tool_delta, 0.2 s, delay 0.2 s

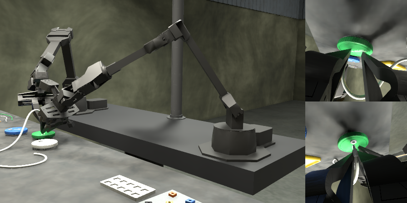R -372 223 1060, 28 72 -63, 91 0 41, 8. L -355 246 1030, -64 71 30, -43 -1 -90, 22. Camera 278, 0 14 99, 100 -1 0

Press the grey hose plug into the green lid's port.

R505501505500500500492 L499501501500499499500
